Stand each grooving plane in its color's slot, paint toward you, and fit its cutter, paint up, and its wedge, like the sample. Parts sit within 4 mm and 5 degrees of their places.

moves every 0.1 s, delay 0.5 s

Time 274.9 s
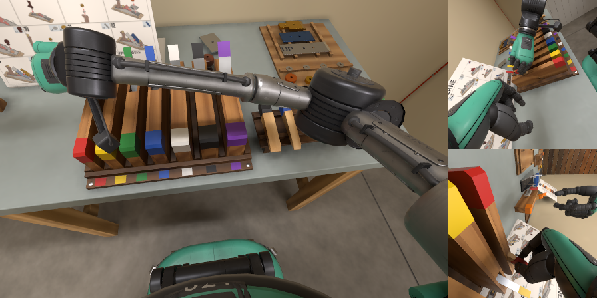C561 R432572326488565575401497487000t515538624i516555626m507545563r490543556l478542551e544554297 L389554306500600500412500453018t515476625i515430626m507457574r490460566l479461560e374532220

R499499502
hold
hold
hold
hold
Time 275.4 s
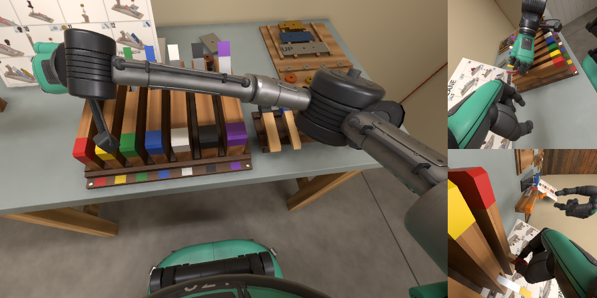C561 R431572326488565575401497487000t515538624i516555626m507545563r490543556l478542551e544555297 L389554306500600500412500453018t515476625i515430626m507457574r490460566l479461560e374532220

Rt503520492i504478490
Rt501507498i501492497
Rt500499500i500501500
Rt500499500
Rt500499500i500501500
Rt500498500i499502500
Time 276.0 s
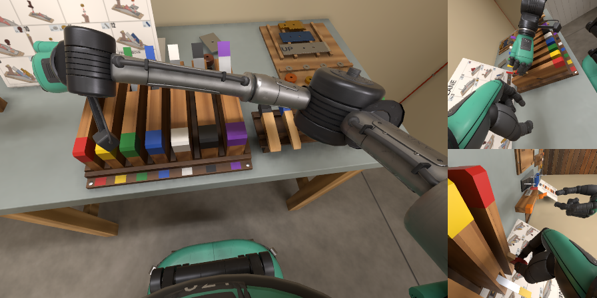C561 R431572326488565575401497487000t515538624i516555626m507545563r490543556l478542551e544554297 L389554306500600500412500453018t515476625i515430626m507457574r490460566l479461560e374532220

Rt500495500i499506500m500500502r500499501l500499501
Rt500495500r500499502
Rt500497500m500499507r500498506l501498505
Ri500501500m500499504r500499504l501499503
R501499499m500498505l501499505
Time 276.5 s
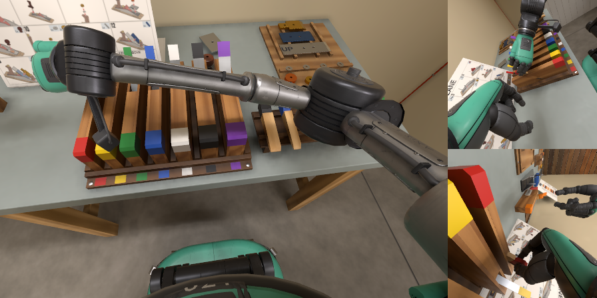C561 R431572326488565575401497487001t515535624i516558626m507545563r490543556l478542551e543554298 L389554306500600500412500453018t515476625i515430626m507457574r490460566l479461560e374532220

R501492493499500500500m500499504r500498503
R502482487497500500500r500498503l500500504
R504468488491500499500m499500502r500499503l500500502
R510461495485501498500m499501502
R526469500485500497500r500501501
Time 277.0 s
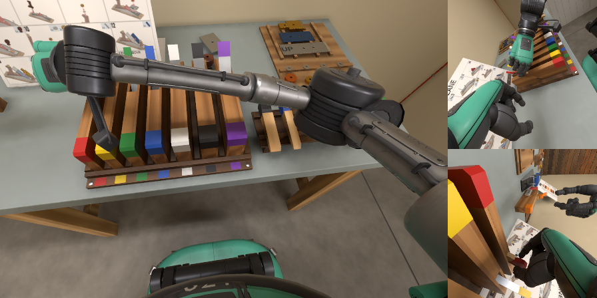C561 R431572326488565575401497487008t515531624i515563626m507544569r490541561l478540555e543554298 L389554306500600500412500453018t515476625i515430626m507457574r490460566l479461560e374532220

R545485502487500498500t500499500i500500499r500501501
R557497504490500498500r500501501
R560502505491500498500i500501500
R559504504492500498500
R559504504492500498500t500499500e553504491
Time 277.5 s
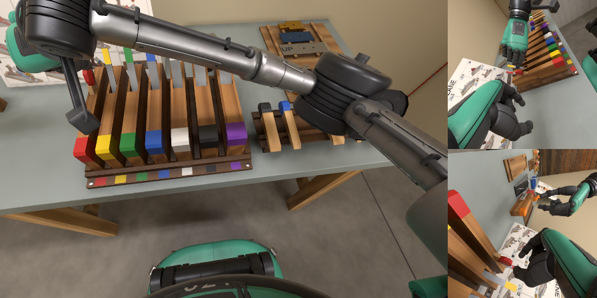C561 R434559322490575565401497488008t515530624i515563626m506543573r490539565l478539559e542549299 L389554306500600500412500453018t515476625i515430626m507457574r490460566l479461560e374532220

R560504504492500498500i499501500e552502488
R560504504491500498500e551501484
R560505504491500498500e549501481
R559504504492500498500t500499500i500501500
R559505504492500498500
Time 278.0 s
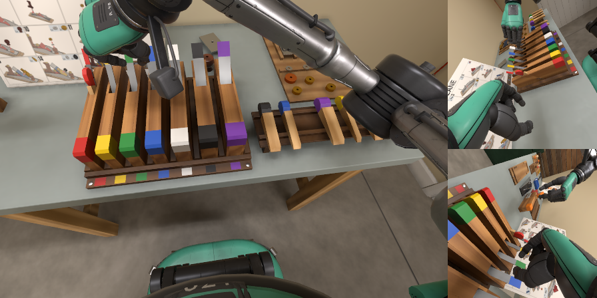C561 R462558324491585553401498487009t515529624i516564626m506544574r490540566l478539559e563551299 L389554306500600500412500453018t515476625i515430626m507457574r490460566l479461560e374532220

R559505504492500498500i500502500
R560505505492500498500
R560505505492500498500t501499500
R560505505491500498500
R560505504491500498500t500499500i500501500
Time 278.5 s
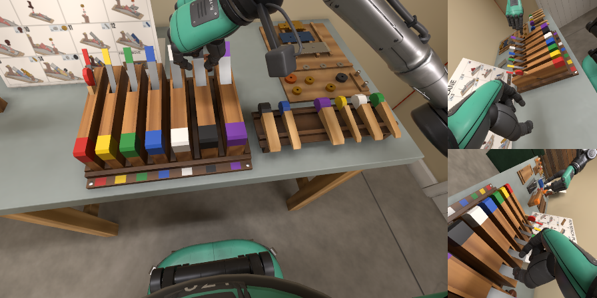C561 R492561325493591541401499486011t515528624i515564625m506544574r490540566l478539559e589552291 L389554306500600500412500453018t515476625i515430626m507457574r490460566l479461560e373532220

R560504504492500499500
R560504505492500499500t500499500i500502500
R561505505492500498500t500499500
R561505505492500498500t500499500
R560505504492500498500
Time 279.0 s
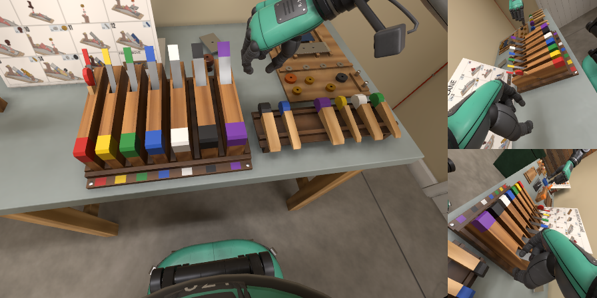C561 R522563327495596528401499486012t515527624i515566625m506544574r490540566l478539559e609548277 L389554306500600500412500453018t515476625i515430626m507457574r490460566l479461560e373532220

R560505504492500498500t500499500e509485487
R560505504491500498500e506488491
R559506504492500498500t500499500i500501500
R554513504493500498500
R546521503494500498500
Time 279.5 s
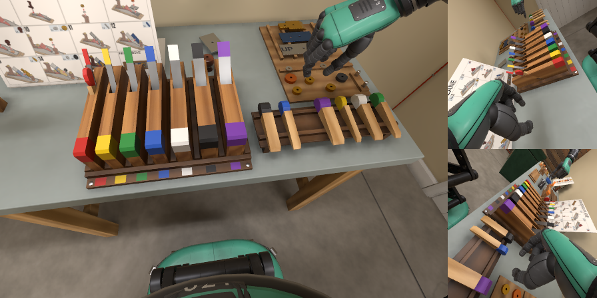C561 R552565329496599516401499485014t515526624i516568625m506544574r490540566l478539559e620541263 L389554306500600500412500453018t515476625i515430626m507457574r490460566l479461560e374532220

R529527502496500498500
R512526501498500498500
R502518500
hold
hold
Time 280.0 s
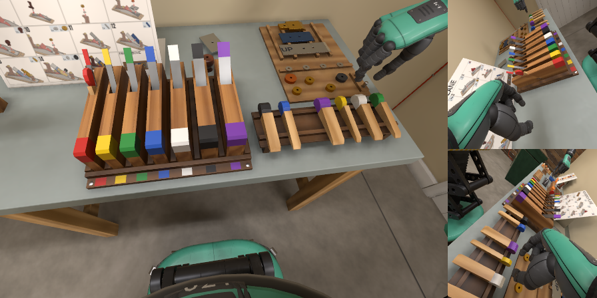C561 R580569331498600503401499485016t515525624i516568625m506544574r490540566l478539559e623536258 L389554306500600500412500453018t515476625i515430626m507457574r490460566l479461560e373532220

hold
R501510501
R501519501
R501523501
R500519501
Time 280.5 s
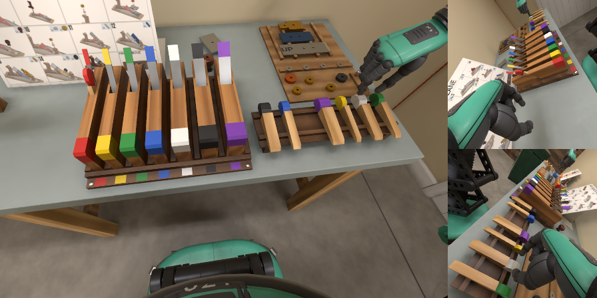C561 R585578331500600500401500485016t515525624i516568625m506544574r490540566l478539559e623537258 L389554306500600500412500453018t515476625i515430626m507457574r490460566l479461560e374532220

R500512500
hold
hold
Rt500503500i499497500
R500500500t500505500i499495500
Ri500495500
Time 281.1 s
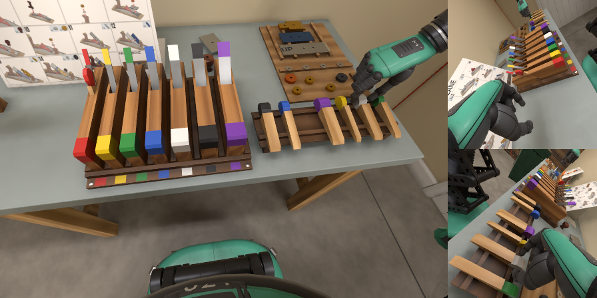C561 R586586332500600500401500485016t515525624i516568625m506544574r490540566l478539559e623539258 L389554306500600500412500453018t515476625i515430626m507457574r490460566l479461560e373532220

Rt500504500i501494500
Rt500504500
Rt500501500i500498499
Rt501506498i501492497m500500499r500500499
Rt501512496i502486495m500500497r500500497l501500497
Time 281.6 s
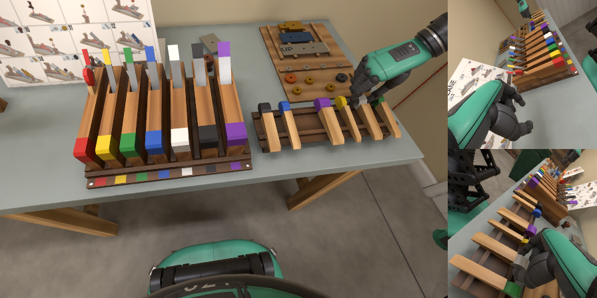C561 R586587332500600500401500485011t515529624i515565626m506543574r490540566l478539559e623539258 L389554306500600500412500453018t515476625i515430626m507457574r490460566l479461560e374532220

Rt501516495i502484495
Ri502485495m500500497r500500497
Rt501516495m500500497r500500497l501501498
Rm500500497l501501498
Rm500500497r500500497l500500498
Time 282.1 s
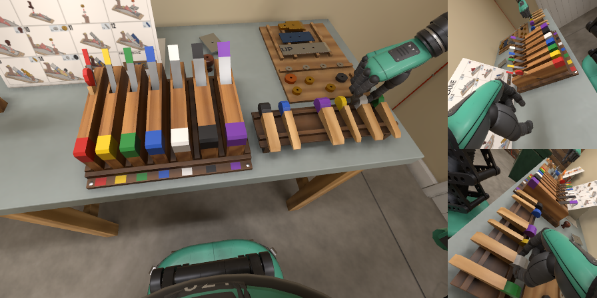C561 R586587332500600500401500485007t515530624i516562625m506544573r490540565l478539559e623539258 L389554306500600500412500453018t515476625i515430626m507457574r490460566l479461560e374532220

Rm500500497l500500498
R500494500m500500497r500501497l500500498
R500485500
R495473501503500500500t502516495m500500497l500501498
R487462503507500501500
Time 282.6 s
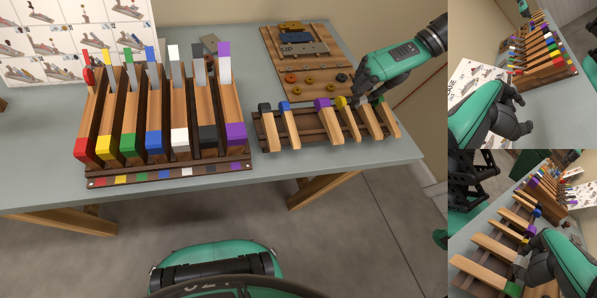C561 R586587332500600500401500485007t515531624i515561625m506544568r490540561l479540555e623539258 L389554306500600500412500453018t515476625i515430626m507457574r490460566l479461560e374532220

R479455504511500502500m500501498r499501499
R474452505513500502500
R470453506514500502500
R466457506514500502500r500502499l500501500e500495502
R460464506514500503500e498498506
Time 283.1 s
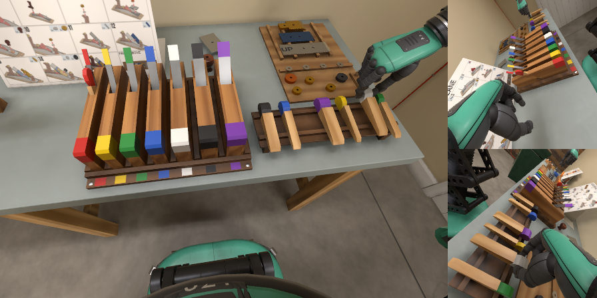C561 R584579332500600503401500485007t515531624i515561625m506544564r490541557l479541552e623538258 L389554306500600500412500453018t515476625i515430626m507457574r490460566l479461560e373532220

R453472505513500503500
R448481504512500502500
R445489503511500502500
R444495502511500502500
R443497501511500502500
